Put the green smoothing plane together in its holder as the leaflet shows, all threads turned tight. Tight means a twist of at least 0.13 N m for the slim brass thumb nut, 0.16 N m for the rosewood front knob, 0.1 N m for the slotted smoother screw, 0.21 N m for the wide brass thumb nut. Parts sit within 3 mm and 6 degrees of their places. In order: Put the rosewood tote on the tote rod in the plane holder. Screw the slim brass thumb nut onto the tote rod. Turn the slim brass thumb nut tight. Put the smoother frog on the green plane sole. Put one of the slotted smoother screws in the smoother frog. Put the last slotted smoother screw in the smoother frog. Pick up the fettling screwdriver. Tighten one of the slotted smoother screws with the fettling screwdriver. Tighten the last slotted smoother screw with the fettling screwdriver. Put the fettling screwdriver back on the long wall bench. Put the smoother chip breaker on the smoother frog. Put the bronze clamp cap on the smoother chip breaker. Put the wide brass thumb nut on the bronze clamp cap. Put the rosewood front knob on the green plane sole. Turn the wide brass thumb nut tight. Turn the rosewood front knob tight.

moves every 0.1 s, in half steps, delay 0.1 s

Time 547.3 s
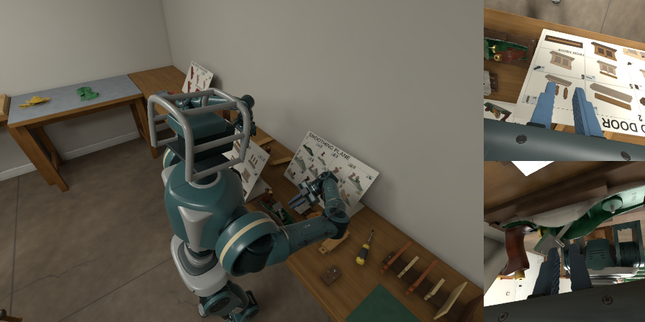C540 R557718427429570488532516407013e575661365 L502664475499600500445499583023e434624502

hold
B499499500
B498494500
B496488501
B493481501
B491476501
B489471502
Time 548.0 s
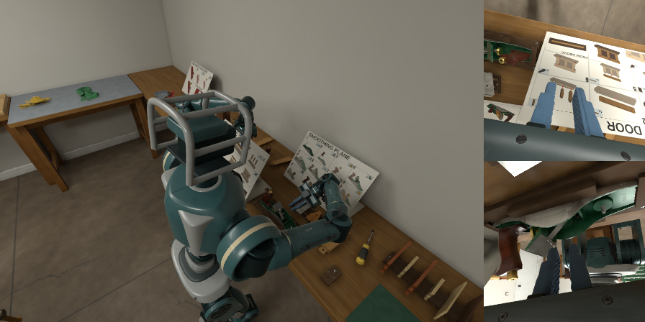C540 R559718423429570487532516407013e576661360 L503664470499600500445499583023e435624497

B488468502
B487467502
B487466502
B488467502
B489469502
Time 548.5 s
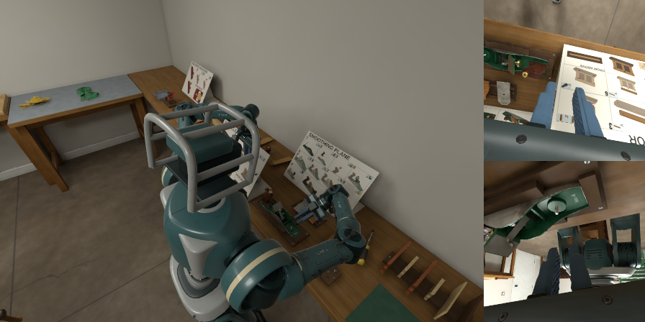C540 R562718405429570487533516407013e580661343 L507664452499600500444499583023e438624479

R500500500 B490472501
B491476501
B493481501
B495487501
B497493500
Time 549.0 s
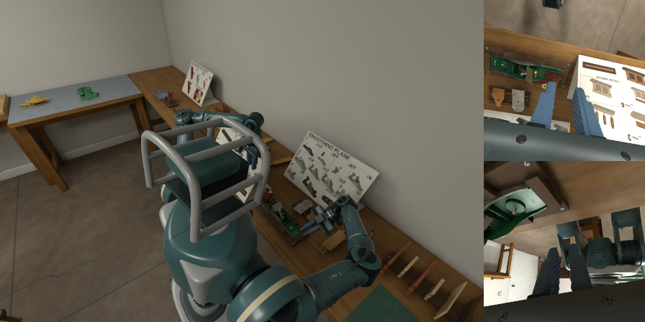C540 R566718390429570487533516407013e584661328 L510664437499600501444499583023e442624464

hold
hold
hold
hold
hold
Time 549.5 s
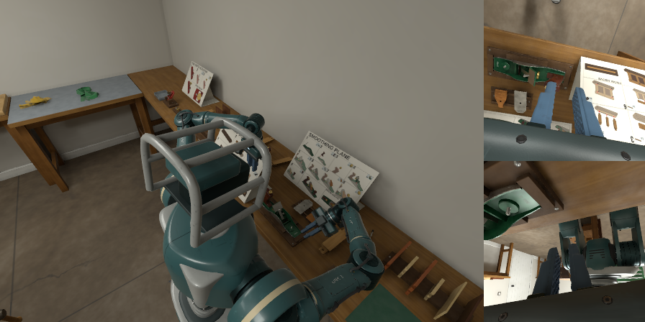C540 R566718389429570487533516407013e584661327 L510664436499600500444499583023e442624462

R505494474502500494500 L516514485498488495503
R511488446504498489500 L535530468494474492500
R517482423505498485500 L552542451491464488500
R518478409506496483500 L561550441490456486500
R519476400507496481500 L565554438486452485500e553498500
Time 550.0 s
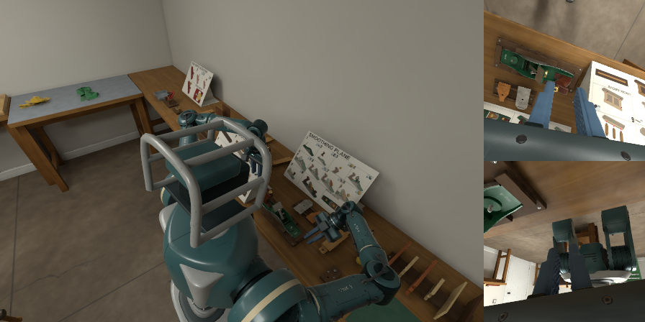C540 R568715378435575488535516408013e590657314 L517670429505600497430505572026e447624462

R519474399507496481500 L567554437484452486500
R520474397505496480500 L570554436484452486500
R520476397505494480500e497462389 L570556436481452487500
R521476399505494480500 L568554435479452488500
R521474399505496480500 L567554437479452488500e567518492
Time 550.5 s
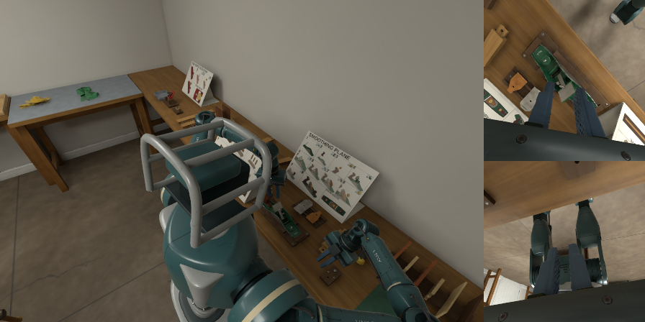C540 R573708348453588491542514411013e593646277 L537686410521597488407524527026e468627462

R522474397505496480500 L567554437477452487500e569520486
R522474397505494480500 L570554436474452489500
R519474399505494480500 L569554438474454491500
R521474399505494480500 L569552438473456492500
R521474399505494480500 L567552437471456492500
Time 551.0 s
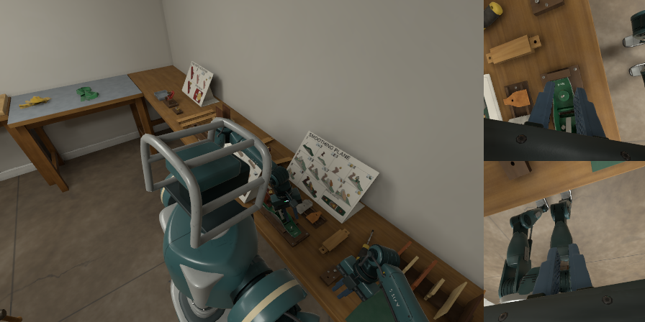C540 R578701323469595495548511413013e584642253 L554700395535591480407532483026e483633458

R521474399505494480500 L569552438469456491500
R521474399504496478500 L569552438469456493500
R521474399504496478500 L569554438468458495500e551576459
R522474404503494480500 L569554438465458496500e544580454
R519476411502494482500 L568550440465460496500
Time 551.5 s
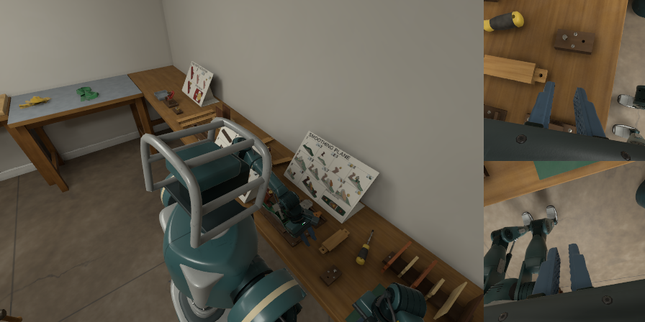C540 R584693293491600499554504416013e555644225 L574716375550582472427523436026e501656446

R514480431503496486500 L565550443465462496500
R510486455501498492500 L561546448467466497500
R506494477499500496500e479510493 L548536460473474499500
L533524474482482498500
L517512487492490499500
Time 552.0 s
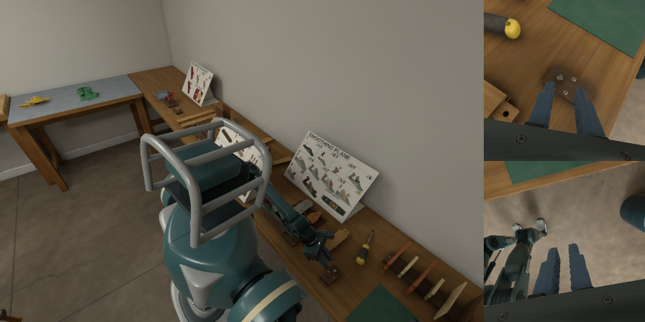C540 R586690279500600500556500417013e543647219 L588728362560573466448503415026e505673435

hold
hold
hold
hold
L511510500499500497492
L522522497
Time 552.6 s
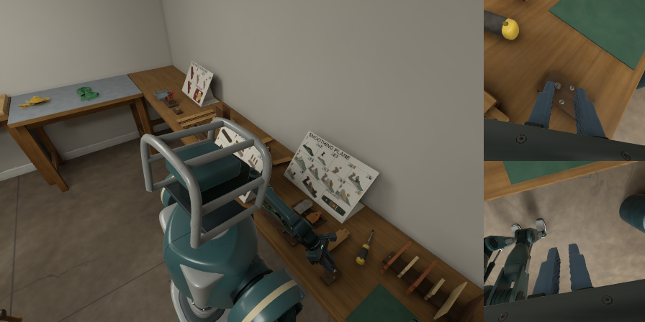C540 R586690279500600500556500417013e543647219 L590729360562571466452500412026e506676433

L525526496
L522522499
L515516501
L506512500
L501510498
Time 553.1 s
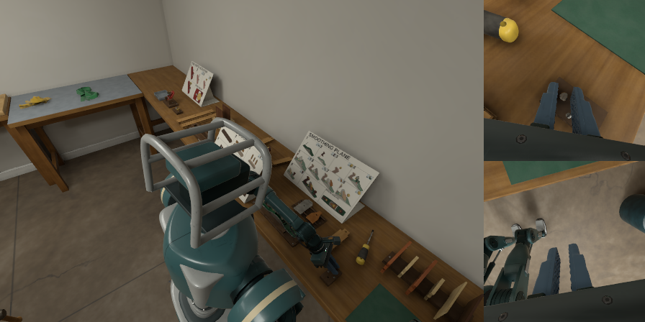C540 R586690279500600500556500417013e543647220 L596735360562570466452500412018e508679428

L500508500
L500504500
L500502500
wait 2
L500494500e503490503
L500488500
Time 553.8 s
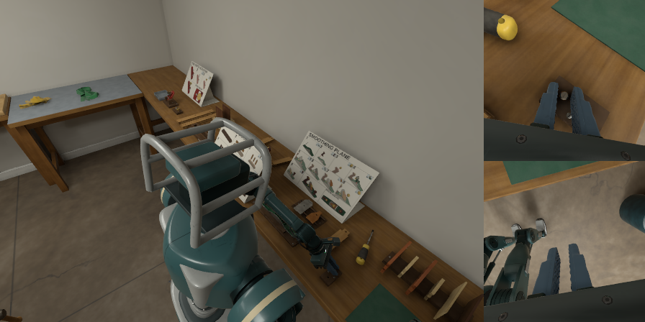C540 R586690279500600500556500417013e543647220 L596736360562570466452500412018e508679428

L500488500
hold
hold
hold
L502500501500500500497
hold
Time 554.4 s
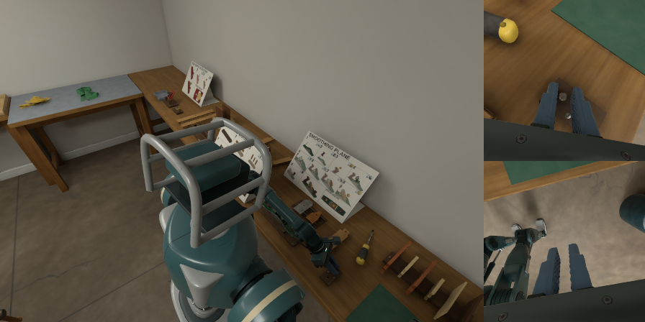C540 R586690279500600500556500417013e543647219 L596734360562570466452500412018e508678429

L500500500500500500497
L498500499500500500497
hold
L500500500500500500497
hold
